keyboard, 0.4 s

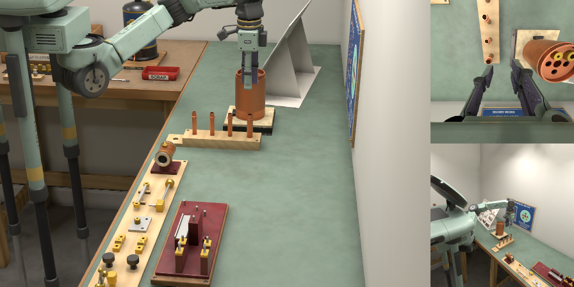R 85 603 1662, 1 100 0, 14 -1 99, 36. Camera 783, 0 43 90, 100 1 0

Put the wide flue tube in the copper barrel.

> d1 f40 s34
